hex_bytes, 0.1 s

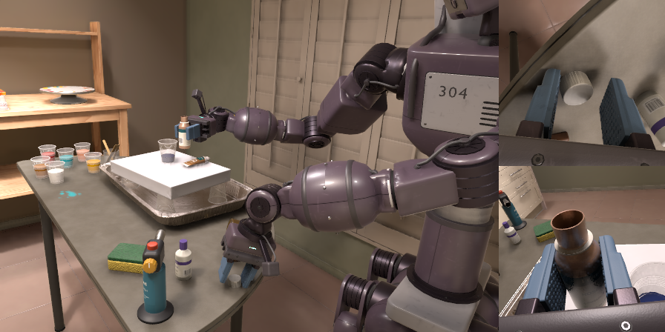R -184 265 1129, -50 7 -86, -87 1 50, 32. L -9 458 683, -33 94 -1, -93 -33 -18, 39. Camera 1222, 1 31 95, 100 -5 0

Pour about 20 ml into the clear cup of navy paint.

800800800800800800C3680080080080080080091C
